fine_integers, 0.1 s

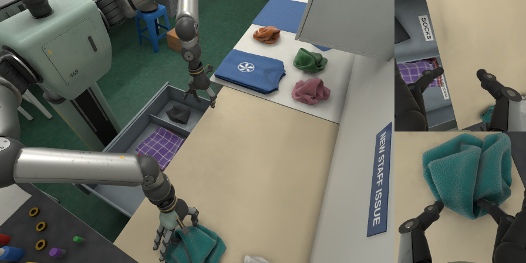R 700 -270 833, 39 -15 -91, -35 -94 0, 59, tips 0 -39 145, 23 102 129, 0 38 146, -23 103 129. L 523 204 922, 25 -4 -97, 95 -17 26, 59, tips 0 39 145, 23 -103 129, 0 -37 146, -23 -103 129. Base. Camera 832 -357 1592, -32 49 -81, 87 49 -4
70007,-26973,83334,29470,-5301,6420,5939,0,-3916,14486,2303,10224,12892,0,3792,14631,-2303,10252,12917,52279,20405,92191,22492,18867,2499,5880,0,3917,14495,2303,-10260,12907,0,-3733,14615,-2303,-10273,12884,0,0,0

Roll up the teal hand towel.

70010,-26971,83325,29471,-5305,6417,5169,0,-3416,14486,2303,10230,12884,0,3293,14631,-2303,10208,13013,52314,20397,92170,22496,18871,2489,5924,0,3941,14492,2303,-10247,12918,0,-3768,14619,-2303,-10263,12952,-5,1,-1
